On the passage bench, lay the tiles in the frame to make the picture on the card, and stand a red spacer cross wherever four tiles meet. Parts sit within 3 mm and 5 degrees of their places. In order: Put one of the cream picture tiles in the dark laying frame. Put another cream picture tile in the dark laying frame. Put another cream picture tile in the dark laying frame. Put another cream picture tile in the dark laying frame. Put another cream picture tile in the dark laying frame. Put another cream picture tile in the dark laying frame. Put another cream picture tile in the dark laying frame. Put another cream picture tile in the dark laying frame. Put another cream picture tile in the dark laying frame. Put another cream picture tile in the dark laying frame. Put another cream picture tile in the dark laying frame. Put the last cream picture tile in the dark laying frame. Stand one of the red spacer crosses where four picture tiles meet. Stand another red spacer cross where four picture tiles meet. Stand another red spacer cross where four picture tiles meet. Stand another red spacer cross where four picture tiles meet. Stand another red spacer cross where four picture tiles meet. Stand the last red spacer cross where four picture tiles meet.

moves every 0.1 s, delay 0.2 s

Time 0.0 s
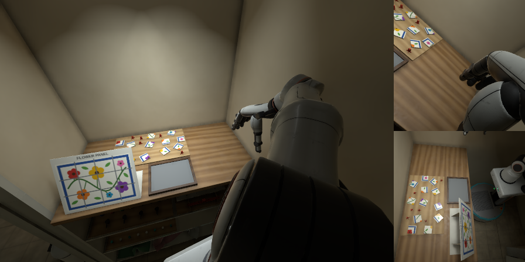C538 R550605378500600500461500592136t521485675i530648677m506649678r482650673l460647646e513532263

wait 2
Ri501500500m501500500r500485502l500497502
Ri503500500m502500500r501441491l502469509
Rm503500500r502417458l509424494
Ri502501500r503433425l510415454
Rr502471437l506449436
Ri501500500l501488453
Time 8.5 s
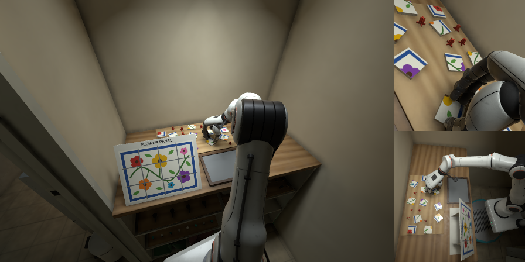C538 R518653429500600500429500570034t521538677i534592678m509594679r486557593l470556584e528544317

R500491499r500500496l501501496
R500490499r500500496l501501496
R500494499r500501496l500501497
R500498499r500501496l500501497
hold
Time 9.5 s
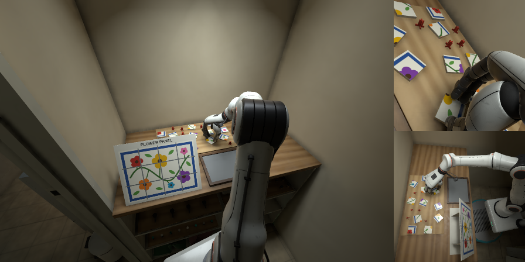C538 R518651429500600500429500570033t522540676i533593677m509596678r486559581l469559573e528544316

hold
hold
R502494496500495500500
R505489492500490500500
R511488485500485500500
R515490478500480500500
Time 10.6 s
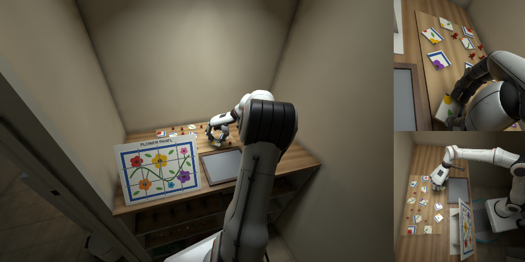C538 R527645415500600502405499531033t522540676i533593677m509596678r486560580l469560572e534544316

R519499473497475500500
R516500476497478499500
R513500481498482499500
R509501487498487500500
R506501491497490500500
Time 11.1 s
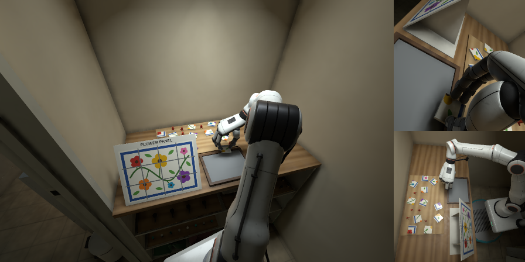C538 R537645401500600502401500486033t522540676i533593678m509596678r486560580l469560572e537546318

hold
R500500498
hold
hold
R499502497
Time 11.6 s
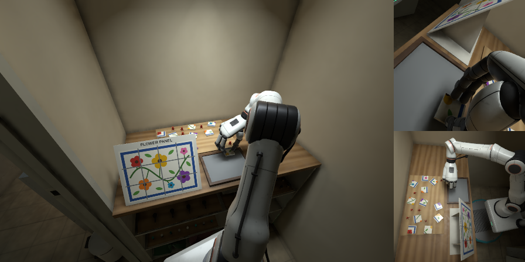C538 R539645398499600500403499475033t522540676i533593678m509596678r486560580l469560572e537547320

R498505496
R498508497
R499510498
R500510499
R500507499
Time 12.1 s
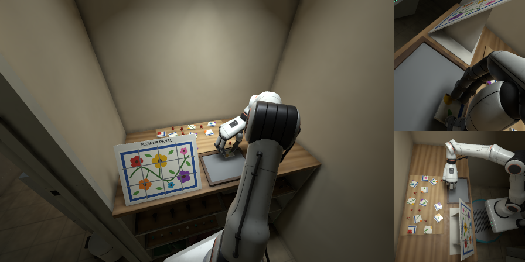C538 R539648397500600499403500475033t522540676i533593678m509596678r486560580l469560572e537548320

R500505499
hold
R499500500
R499499501
hold
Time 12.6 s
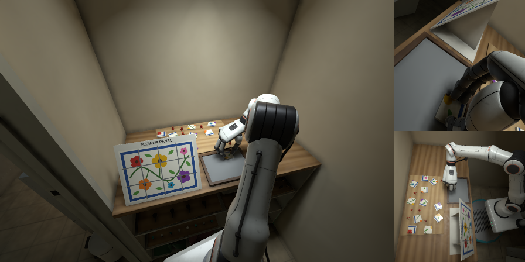C538 R539652397500600499403499475033t522540676i533593678m509596678r486560580l469560572e538548321

hold
Rt500507498r500501499
Rt500504499i500501500m500497499r500500502l501499502
Rt500498500i501504500m500501499r500499505l502497508
Rt500494500i501507500m500504499r500499509l501498508
Rt500493501r500498506l501498509
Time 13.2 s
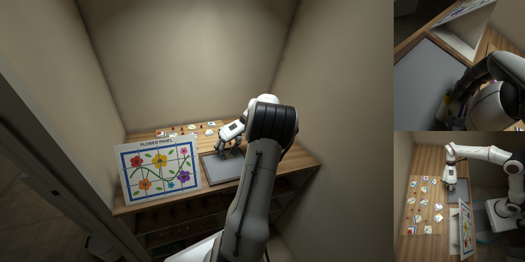C538 R539652398500600500403499475034t522540676i533594677m509596678r486560582l470558575e538548321

Rt500495500r500499503
Rt500498500r500500503
Rr500500503l500500502
Rr500500503
Rr500499502
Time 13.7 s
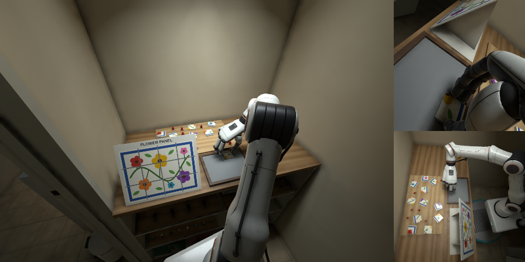C538 R539652398500600500403499475045t521533676i534600678m509600677r486558591l470556584e538548321

Rr500499502
R500498499
R500493499
R500487499
R499482499501505500500
R499479499501512500500
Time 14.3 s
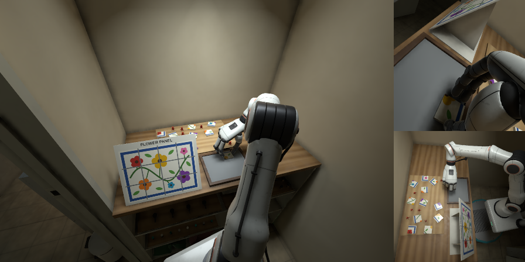C538 R539649398500600500403500475046t521533676i534600678m509600677r486557593l470556585e537548320

R499472499500518500500
R498466499500523500500
R497461499500526500500
R495458499500528500500
R493456499501530500500
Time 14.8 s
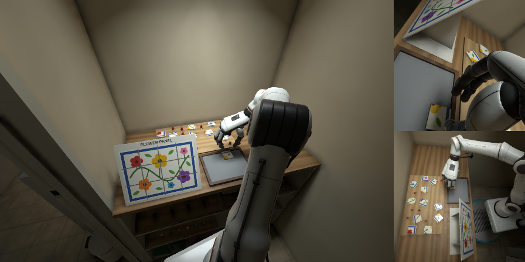C538 R538633398500600499401500511046t521533676i534600678m509600677r486557593l470556585e534540308

R491457499501530500500
R489457500501530500500
R487459501501530500500
R483459501501530500500
R480461501501529500500
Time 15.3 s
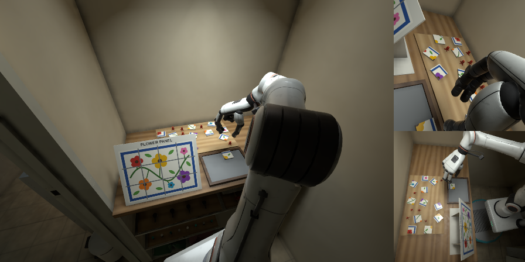C538 R533610399500600499423500564046t521533676i534600678m509600677r486557593l470556585e525533286

R478465501502528499500
R477470502502526499500
R475474502501525500500
R474479503500523500500
R472481503501523499500
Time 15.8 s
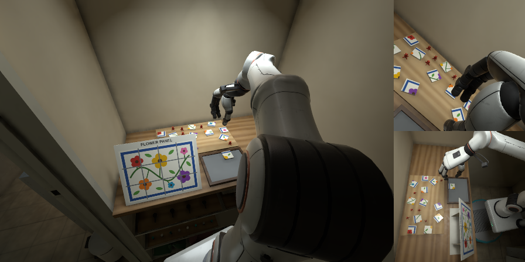C538 R521592400500600499466500594046t521533676i534600678m509600677r486557593l470556585e519532269

R471486503501522499500
R469489503501522500500
R469493504501522500500
R467497504500523500500
R464502505500525500500
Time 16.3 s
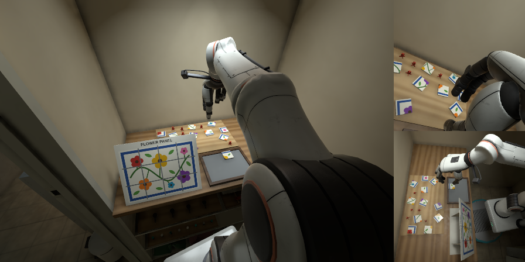C538 R505585402500600500509500600046t521533676i534600678m509600677r486557593l470556585e521532266

R463509505500527500500
R462515505500529500500
R464522505499529500500
R467527505499530500500
R471532504499530500500
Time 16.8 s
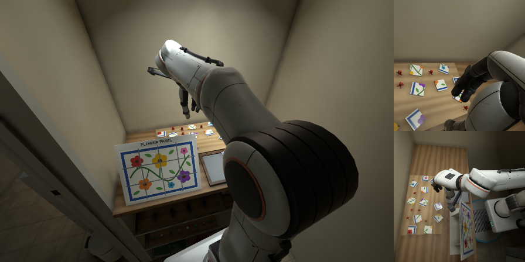C538 R485591405500600501559499581046t521533676i534600678m509600677r486557593l470556585e516532281

R474536503498530501500
R479540502498530501500
R483541501498530500500
R486542501498530500500
R489542501499529501500
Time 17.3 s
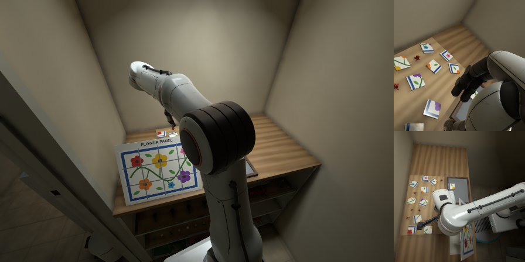C538 R472610406501600501594499535046t521533676i534600678m509600677r486557593l470556585e500539303

R492544501499530501500
R494543500499530501500
R496542500499529501500
R498541500499529501500
R500535500499526501500
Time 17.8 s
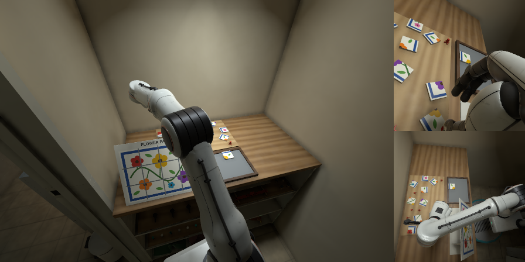C538 R467633407501600501598499479046t521533676i534600678m509600677r486557593l470556585e489554322

R501528499499521502500
R501519499499516502500
R501511499499511501500
R501505499
R501502499500501501500
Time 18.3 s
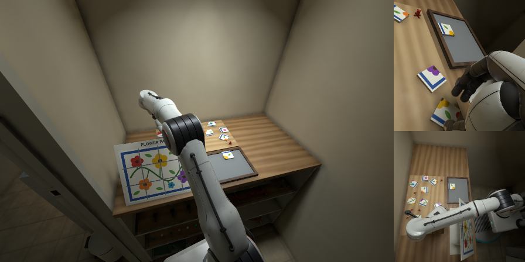C538 R466647407501600500583499444046t521533676i534600678m509600677r486557593l470556585e486564332

hold
hold
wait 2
R502499500
hold
hold
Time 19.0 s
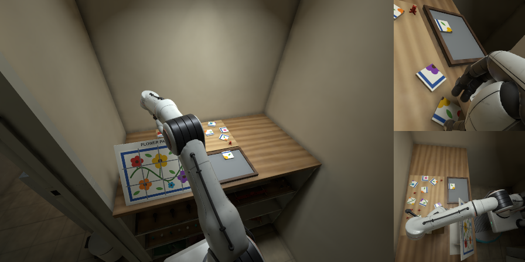C538 R467647407500600500583500444046t521533676i534600678m509600677r486557593l470556585e487564333

hold
R501505498
R501511498
R501512498
R501510499
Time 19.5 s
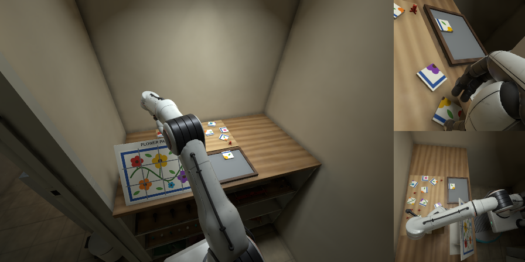C538 R467650407500600500583500444046t521533676i534600678m509600677r486557593l470556585e486565333

R501506499
R501503499
hold
hold
Rt500502500i500499500m500498500
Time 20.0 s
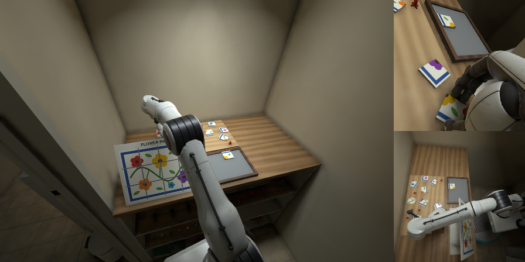C538 R467653406500600500583500444046t521533676i534600678m509600677r486557593l470556585e486565333

Rt500508500i500493500m500493500
Rt500512500i500490500m500489500
Rt500510500i500490500m500490500
Rt500500499i500503500m499501499l500500499
Rt501504498i499504500m499500498r500500497l500500497
Rt501508497i499502499m499498498r500500496l501500496
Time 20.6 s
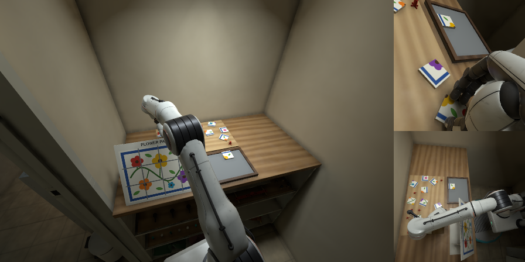C538 R467653406500600500583500444033t521538677i534591678m509594679r486557593l470556585e486565333

R501494500r500500496l501501496
R501490499r500500496l501501496
R501491499r500500496l501501497
Rr500501496l501501497
Rr500501496l500501497
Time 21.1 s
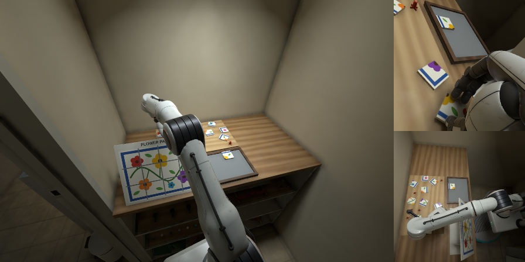C538 R467651406500600500583500444034t522540676i533594677m509597678r486557587l470557579e487564333

Rr500501496l500501497
R501498500
R504490501500503500500r499501497l500501497
R510481503500506500500
R522477508500508500500
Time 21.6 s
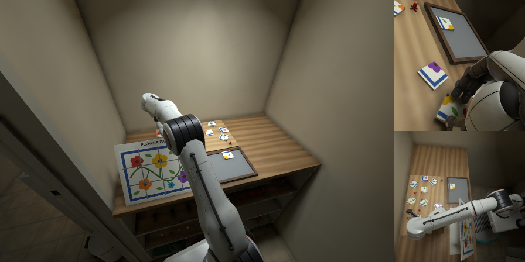C538 R467649407500600500581500442034t522540676i533594677m509597678r486558582l470559574e487565333

R535477511500510500500r500502499l500500499
R546482510500513500500
R552487506500514500500
R555493500499514500500
R555496493499514500500
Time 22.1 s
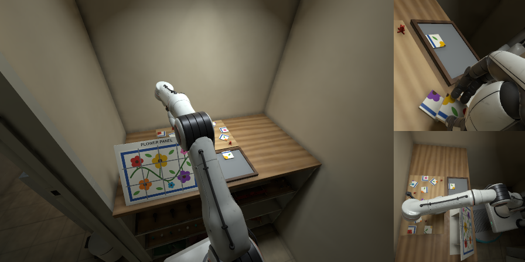C538 R487639412500600501568500426034t522540676i533594677m508597678r486560580l469559572e497563336

R553499486500514500500
R550502479500514499500
R546507473500514499500
R541512470499514499500
R531515472499513499500
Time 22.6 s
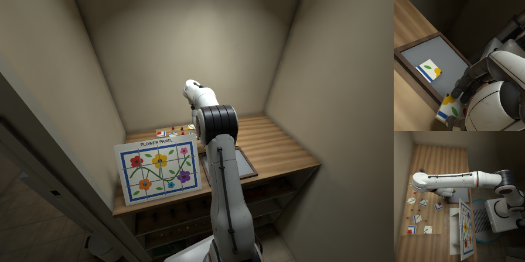C538 R515640404499600501546501411034t522540676i533594677m508597678r486560580l469559572e511553330

R519516478499510499500
R510514486499507499500
R505512493499505500500
R502506497500503500500
hold
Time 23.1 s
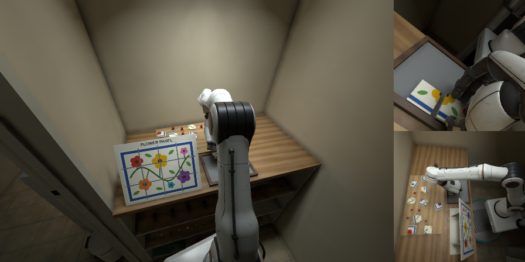C538 R525648394500600500529500404034t522540676i533594677m508597678r486560580l469559572e517550327

hold
hold
R501501498
R503503497500501500500
R503506497
R501507498
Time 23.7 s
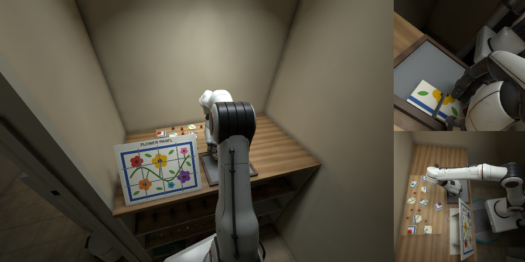C538 R525649393500600500528500404034t522540676i533594677m508597678r486560580l469559572e517550326

R500505499
hold
R500500500
R499500501
hold
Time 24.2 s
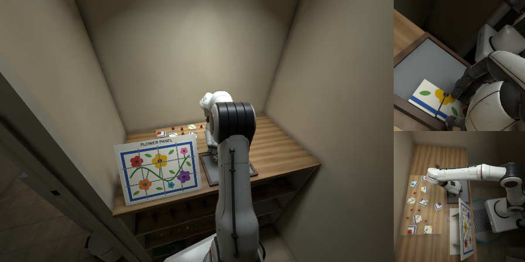C538 R526652393500600500527500404034t522540676i533594677m508597678r486560580l469559572e517551327

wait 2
Rt500505499m500496498l500500501
Rt500499500i500502500m500499499r500498503l502497503
Rt500495501i500505501m500502500r500497509l501498506
Rt500493501i501506501m500503500r500498512l501498507
Rt500492501r500499509l500499505
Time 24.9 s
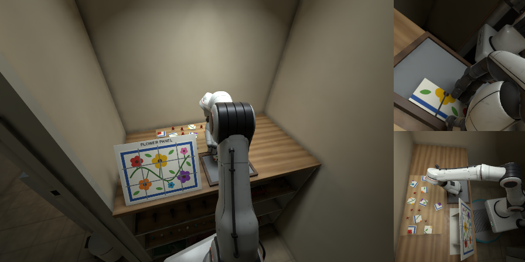C538 R526652394500600500527500404036t522540676i533596677m509597678r486558584l470557576e517551328

Rt500493500i500501500r500501504
Rt500494500r500500502l500500502
Rl501500502
Rl501500503
hold
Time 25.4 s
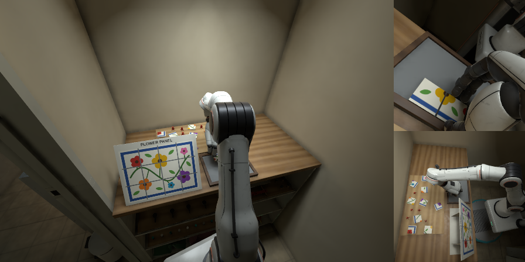C538 R526652394500600500527500404048t521531676i533600678m509600678r486557594l470556583e517551327

Rt500499501l500500502
Rt500500501
hold
R501497499
R501491499t499501500
R501484501500497500500
R501481504500492500500t500502499
R503481512500486500500
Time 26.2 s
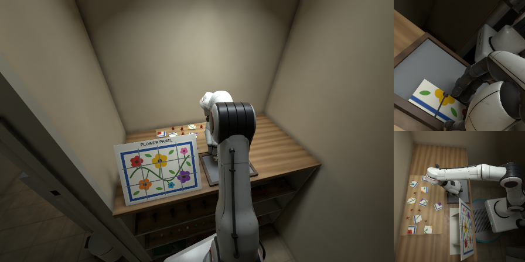C538 R526649394500600500528500404047t521531677i533600678m509600678r486557594l470556585e517550326

R507481524500482500500
R510484535500478499500
R511488542500474499500
R511492544500473499500
R513494545501472499500
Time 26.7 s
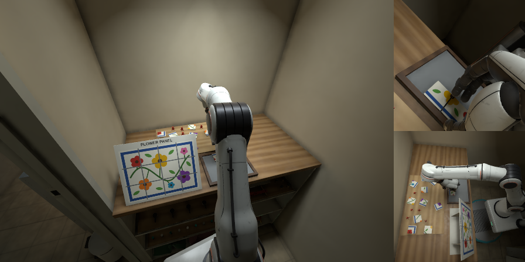C538 R529640406499600500557500418045t521533676i533600678m509600678r486557594l470556585e515554331

R513497545501473500500
R513498546502472500500
R513500546502472499500
R512501545503472499500
R512505545503472500500
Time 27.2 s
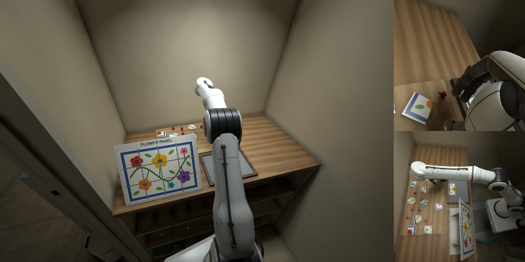C538 R536638431499600498591500458046t521533676i533600678m509600678r486557594l470556585e514563340

R512508544503472500500
R511511539503474500500
R508513530503479500500
R506513520503483500500
R503512510503487500500
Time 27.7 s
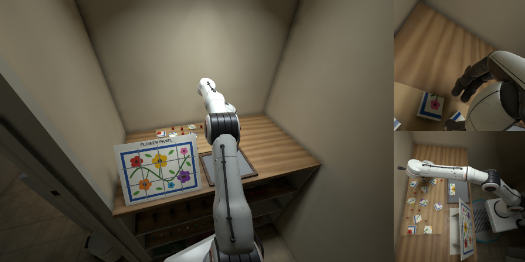C538 R542643454500600498600500507046t521533676i533600678m509600678r486557594l470556585e516570345

R501507503503491500500
hold
hold
hold
hold
